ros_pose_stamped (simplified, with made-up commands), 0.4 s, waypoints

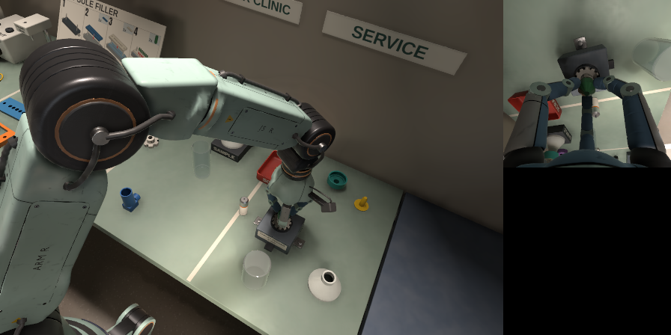R 445 -167 910, 0 0 -100, -81 58 0, 22, tips 0 -20 145, 16 9 145, -16 9 145. Base. Camera 40 -324 1526, 56 36 -75, 61 -79 8
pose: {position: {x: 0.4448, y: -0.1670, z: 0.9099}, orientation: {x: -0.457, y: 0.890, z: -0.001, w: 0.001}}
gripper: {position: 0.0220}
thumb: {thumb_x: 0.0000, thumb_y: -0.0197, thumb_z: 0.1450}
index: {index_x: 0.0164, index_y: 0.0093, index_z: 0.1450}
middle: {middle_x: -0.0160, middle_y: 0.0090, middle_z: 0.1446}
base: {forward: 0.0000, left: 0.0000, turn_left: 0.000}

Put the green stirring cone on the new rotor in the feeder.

pose: {position: {x: 0.4451, y: -0.1677, z: 0.9030}, orientation: {x: -0.457, y: 0.890, z: -0.001, w: 0.001}}
gripper: {position: 0.0067}
thumb: {thumb_x: 0.0000, thumb_y: -0.0108, thumb_z: 0.1412}
index: {index_x: 0.0043, index_y: 0.0025, index_z: 0.1388}
middle: {middle_x: -0.0047, middle_y: 0.0026, middle_z: 0.1389}
base: {forward: 0.0001, left: -0.0001, turn_left: 0.000}
